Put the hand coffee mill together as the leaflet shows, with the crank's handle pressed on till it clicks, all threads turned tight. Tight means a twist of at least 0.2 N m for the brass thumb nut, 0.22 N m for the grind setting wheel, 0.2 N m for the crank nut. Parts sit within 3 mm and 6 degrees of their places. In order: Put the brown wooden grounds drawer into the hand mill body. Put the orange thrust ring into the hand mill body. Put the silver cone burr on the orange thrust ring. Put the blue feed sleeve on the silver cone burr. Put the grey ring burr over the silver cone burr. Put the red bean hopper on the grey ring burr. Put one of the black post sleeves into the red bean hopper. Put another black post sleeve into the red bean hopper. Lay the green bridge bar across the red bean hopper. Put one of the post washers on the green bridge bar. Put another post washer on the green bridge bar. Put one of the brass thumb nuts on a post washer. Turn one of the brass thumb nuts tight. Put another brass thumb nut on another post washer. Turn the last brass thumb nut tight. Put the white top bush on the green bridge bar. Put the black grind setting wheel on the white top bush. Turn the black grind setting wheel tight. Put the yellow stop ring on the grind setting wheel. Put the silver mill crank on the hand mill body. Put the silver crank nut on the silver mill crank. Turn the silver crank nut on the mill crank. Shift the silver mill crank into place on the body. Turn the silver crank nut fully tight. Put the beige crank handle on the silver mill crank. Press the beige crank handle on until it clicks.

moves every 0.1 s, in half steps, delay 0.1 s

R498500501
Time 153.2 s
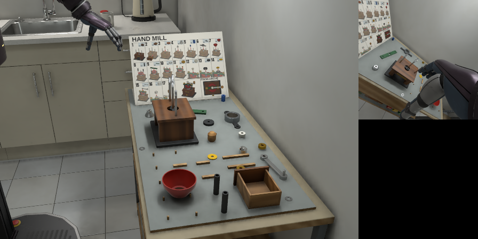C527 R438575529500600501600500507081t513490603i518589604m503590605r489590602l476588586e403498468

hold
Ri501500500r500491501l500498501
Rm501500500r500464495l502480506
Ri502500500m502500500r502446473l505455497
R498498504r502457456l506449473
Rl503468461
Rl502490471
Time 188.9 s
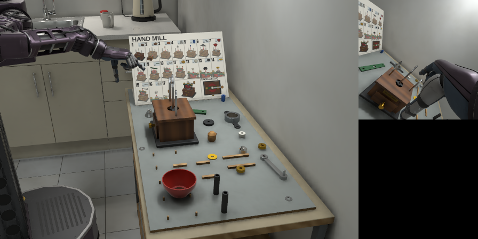C527 R458595527537593507591462517058t512490603i513585605m506537563r491534555l482533550e375557470

hold
hold
hold
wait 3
B500498501
B500493503
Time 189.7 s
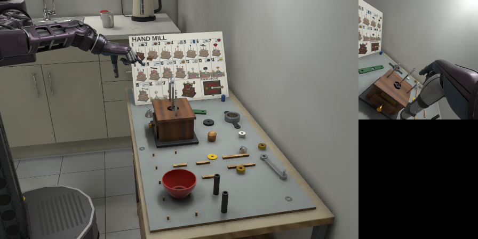C527 R458592527537593507591462517058t512490603i513585605m506537563r491534555l482533550e375556470

B500486506
B500479509
B500472512
B500465514
B500459517
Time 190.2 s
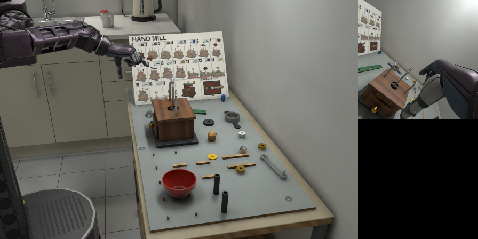C527 R462592523537593508591462519058t512490603i513585605m506537563r491534555l482533550e381556464

B500455519
B500450522
B501445523
B501442525
B501439526
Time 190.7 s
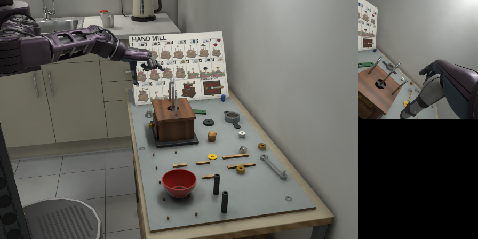C527 R476592511536593510589462526058t512490603i513585605m506537563r491534555l482533550e400556446

B501438527
B501437527
B501437527
B500437526
B500439526
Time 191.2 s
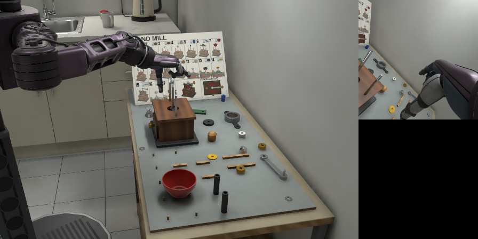C527 R497592497535593514586462534058t512490603i513585605m506537563r491534555l482533550e427556425

B501440525
B501443524
B501447522
B500453520
B500458518
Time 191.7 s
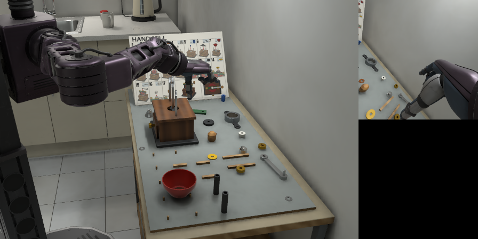C527 R517593484533593517583462542058t512490603i513585605m506537563r491534555l482533550e453556407

B500464516
B500469513
R500500503 B500476510
B500483507
B500490505
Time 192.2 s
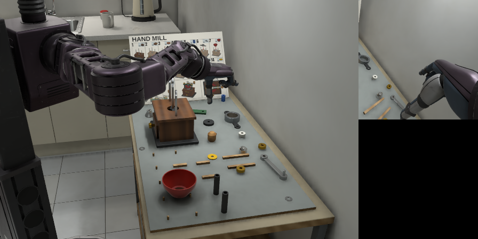C527 R530593478532593519580462546058t512490603i513585605m506537563r491534555l482533550e470556398

hold
hold
hold
hold
hold
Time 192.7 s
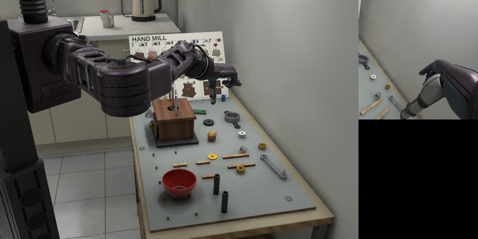C527 R531592478533593519580462547058t512490603i513585605m506537563r491534555l482533550e473556396

hold
R500502503
R498514504e500514500
R498532504e500530500
R500548503e500544500
